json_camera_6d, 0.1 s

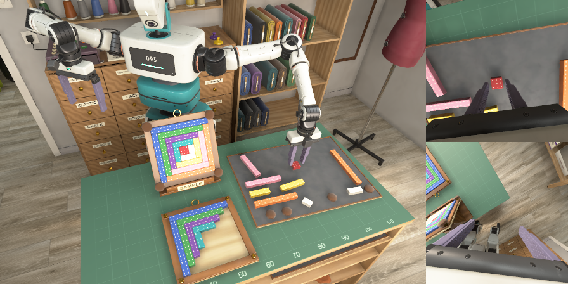R -458 -140 1036, 0 74 67, -93 -24 27, 128. L 364 83 1237, 0 74 67, 97 -17 19, 47. Base. Camera 939, 0 -74 -68
{"right": {"position": [-0.458, -0.140, 1.036], "rotation": [-0.363, 0.629, -0.688, -0.932, -0.242, 0.270], "gripper": 0.128}, "left": {"position": [0.364, 0.083, 1.237], "rotation": [-0.253, -0.652, 0.715, 0.968, -0.170, 0.187], "gripper": 0.047}, "base": [0.000, 0.000, 0.000]}

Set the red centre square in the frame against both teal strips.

{"right": {"position": [-0.458, -0.139, 1.036], "rotation": [-0.362, 0.629, -0.688, -0.932, -0.242, 0.270], "gripper": 0.128}, "left": {"position": [0.363, 0.090, 1.243], "rotation": [-0.253, -0.652, 0.715, 0.967, -0.170, 0.187], "gripper": 0.047}, "base": [0.000, 0.000, 0.000]}
